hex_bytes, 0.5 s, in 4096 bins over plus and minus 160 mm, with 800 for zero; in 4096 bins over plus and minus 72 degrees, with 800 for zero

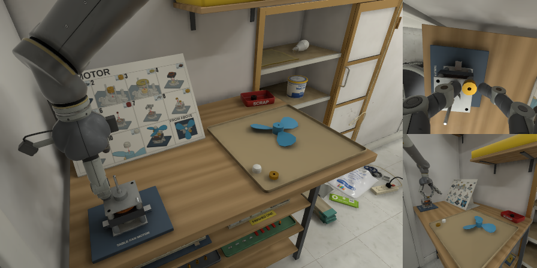R -241 376 393, 0 100 0, -47 0 88, 28, tips 0 -27 176, 30 122 159, 0 24 178, -30 120 161. Base. Camera 488, -3 55 84, 100 5 0

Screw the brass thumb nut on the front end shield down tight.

7F17F97FB800800818F3280083D8018008057ED8007C480180080F7F3800800800
